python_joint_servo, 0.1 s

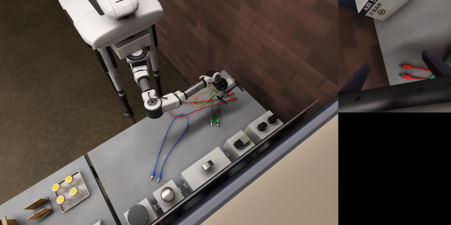R joints 22 100 -88 114 68 -61 112, 701 369 139, 45 48 -75, -4 -83 -56, 110. Torso joints 620. Base. Camera 1042 -269 1177, -40 22 -89, 55 83 -5
arm.servo_j([0.383, 1.740, -1.528, 1.996, 1.180, -1.065, 1.958])
arm.gripper.move(0.110)
torso.move(0.620)
base.move(0.000, 0.000, 0.000)

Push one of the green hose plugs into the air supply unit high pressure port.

arm.servo_j([0.326, 1.761, -1.539, 1.923, 1.289, -1.283, 2.045])
torso.move(0.623)
